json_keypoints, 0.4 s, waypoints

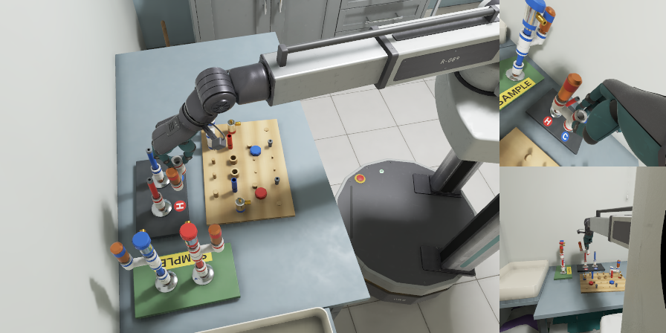R 784 346 1042, 3 -9 -100, 93 37 -1, 16, tips 16 30 122, 23 62 123, 5 61 122, -8 29 64, -17 31 56. Base. Camera 535 835 1803, 9 -54 -84, -99 -13 -2
{"arm": {"points": [780.4, 355.8, 1161.6, 766.6, 338.8, 1042.3, 800.4, 352.3, 1042.0], "thumb": [16.1, 29.9, 121.8], "index": [23.4, 61.8, 122.7], "middle": [5.1, 60.9, 122.5], "ring": [-8.0, 28.6, 64.4], "little": [-17.1, 31.1, 56.3]}, "base": [0.0, 0.0, 0.000]}

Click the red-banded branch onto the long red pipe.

{"arm": {"points": [837.9, 374.8, 1226.9, 831.3, 364.2, 1107.1, 850.7, 372.6, 1107.2], "thumb": [18.9, 62.3, 105.9], "index": [20.8, 44.9, 117.7], "middle": [5.1, 45.2, 114.7], "ring": [-8.1, 28.5, 63.5], "little": [-16.7, 31.3, 56.7]}, "base": [-0.1, 0.6, 0.000]}
